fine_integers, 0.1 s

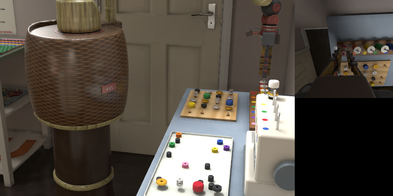R 398 695 123, 0 -1 -100, 57 -82 0, 18. Base. Camera 1300 -800 608, -70 63 -34, 67 74 -1
39806,69457,12341,29939,9324,-70,1787,0,0,0

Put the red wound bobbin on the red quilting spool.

39851,69520,11760,29948,9327,-52,1378,5,22,2
